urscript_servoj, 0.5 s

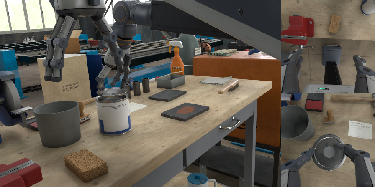R joints -3 98 200 -1 -71 85, 774 -143 1052, 45 0 -90, 12 -99 6, 66, tips 0 -44 145, 12 27 145, -12 52 146. L joints -7 116 117 0 -115 97, 533 107 1172, 0 0 -100, 0 -100 0, 126, tips 0 75 145, 12 -74 147, -12 -74 147. Torso joints 676. Camera 135 403 1237, 66 -71 -25, -74 -67 -8
servoj([-0.0442, 1.7098, 0.200, -0.0195, -1.2470, 1.4835]) # right
rq_move(121) # right
set_thumb([0.000, -0.044, 0.145]) # right
set_index([0.012, 0.027, 0.145]) # right
set_middle([-0.012, 0.052, 0.146]) # right
servoj([-0.1295, 2.0163, 0.117, -0.0003, -2.0100, 1.7002]) # left
rq_move(0) # left
set_thumb([0.000, 0.075, 0.145]) # left
set_index([0.012, -0.074, 0.147]) # left
set_middle([-0.012, -0.074, 0.147]) # left
set_torso([0.676])

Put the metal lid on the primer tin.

servoj([-0.0425, 1.6874, 0.201, -0.0199, -1.2207, 1.4823]) # right
rq_move(152) # right
set_thumb([0.000, -0.034, 0.145]) # right
set_index([0.012, 0.027, 0.144]) # right
set_middle([-0.012, 0.038, 0.146]) # right
